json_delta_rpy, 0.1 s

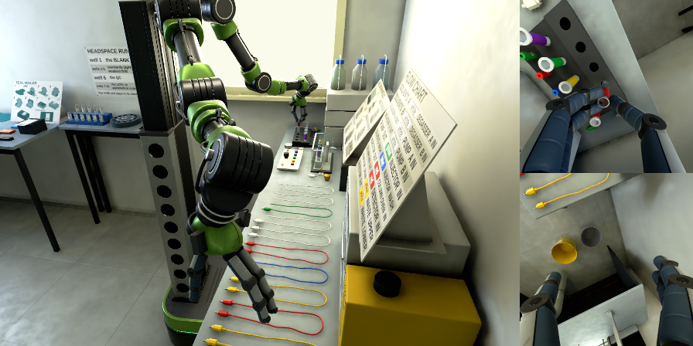R 341 -878 323, 17 -27 -95, 91 -33 26, 126, tips 0 -75 146, 12 74 147, -12 74 147. L 410 636 107, 0 0 -100, -76 65 0, 5, tips 0 11 146, 12 -12 147, -12 -11 147. Base. Camera 458 -1247 757, -13 87 -47, 99 13 -3

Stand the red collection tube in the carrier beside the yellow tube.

{"left": {"position": {"x": 0.7, "y": -5.0, "z": 19.3}, "rotation": {"roll": 0.0, "pitch": 0.0, "yaw": -1.0}, "grip": 0.00}}
